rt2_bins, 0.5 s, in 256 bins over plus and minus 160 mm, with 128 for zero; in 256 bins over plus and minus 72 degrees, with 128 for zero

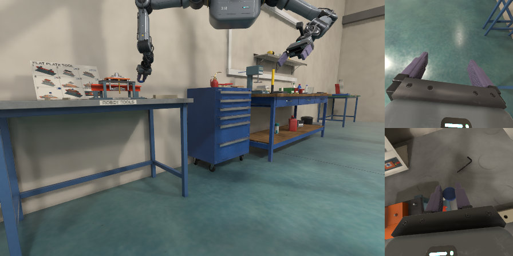R -64 -669 1002, -59 -48 -65, -63 78 0, 31. L 478 187 1028, 53 -58 -62, -80 -59 -12, 94. Base. Camera 1380 -194 869, -99 -6 -16, -6 100 -1

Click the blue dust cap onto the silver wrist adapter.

0 192 76 164 128 128 149 255 128 128 128 128 128 128 0 128 128 128
